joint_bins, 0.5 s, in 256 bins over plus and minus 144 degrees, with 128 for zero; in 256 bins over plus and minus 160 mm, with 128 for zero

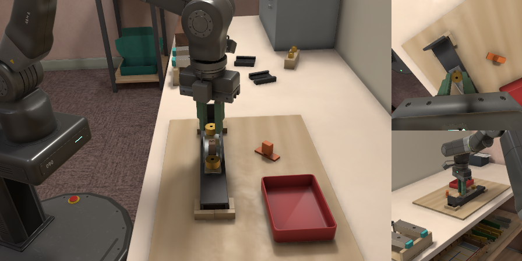R joints -2 43 65 0 73 -85, 646 -46 73, 0 0 -100, 100 -6 0, 24. Torso joints 344. Camera 889 -666 482, -35 77 -53, 92 38 -6

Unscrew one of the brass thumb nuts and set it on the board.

128 128 128 128 129 75 42 128
